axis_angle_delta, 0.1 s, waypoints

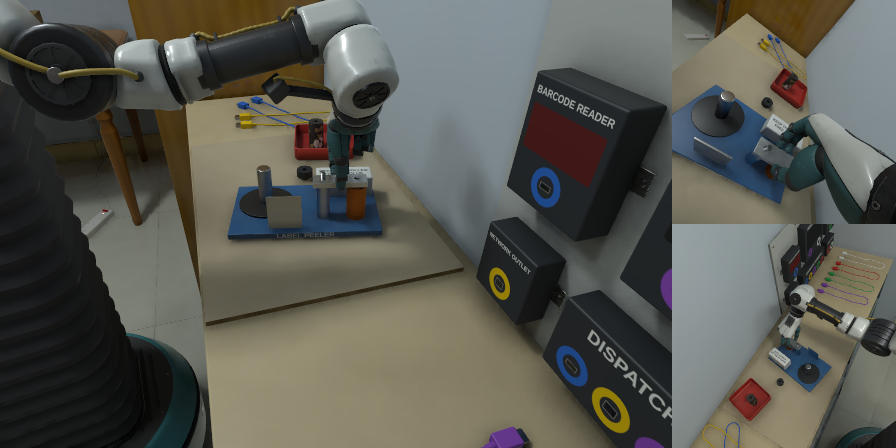R 583 -307 100, 0 0 -100, 39 92 0, 23, tips 16 27 124, 24 66 125, 6 66 125, -10 42 56, -22 42 51. Base. Camera 311 -850 443, 36 73 -59, 90 -43 1

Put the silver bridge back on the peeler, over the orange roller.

position: 0.0 0.0 0.0; rotation: -0.62 -0.58 0.53 0.3; gripper: 0.9; thumb: 0.0 0.1 0.0; index: 0.0 -0.1 0.0; middle: 0.0 -0.1 0.0; ring: 0.0 0.0 0.0; little: 0.1 0.0 0.0
base: 0.0 0.0 0.0
